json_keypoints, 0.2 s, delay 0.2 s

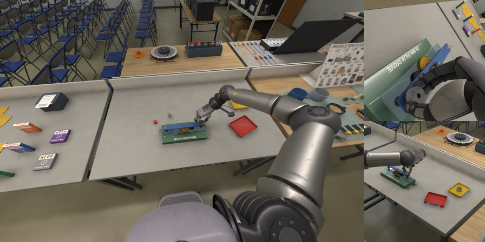R 480 -173 905, 0 0 -100, -11 99 0, 18, tips 13 23 104, 20 54 105, 5 54 105, -9 34 53. Base. Head -8 55. Camera 122 -12 1451, 57 -8 -82, -14 -99 0
{"arm": {"points": [479.5, -172.6, 1025.3, 481.7, -191.4, 905.3, 477.6, -153.7, 905.4], "thumb": [13.4, 23.5, 104.0], "index": [20.2, 53.6, 105.0], "middle": [5.5, 54.4, 104.7], "ring": [-8.5, 33.8, 52.8]}, "base": [0.0, 0.0, 0.000], "head": [-0.138, 0.960]}

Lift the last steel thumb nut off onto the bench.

{"arm": {"points": [479.5, -172.2, 1025.8, 487.2, -181.1, 905.8, 472.5, -164.2, 905.8], "thumb": [14.1, 39.1, 98.9], "index": [19.0, 44.8, 102.3], "middle": [5.2, 47.0, 101.6], "ring": [-8.5, 33.8, 49.9]}, "base": [0.0, -0.2, 0.000], "head": [-0.137, 0.958]}
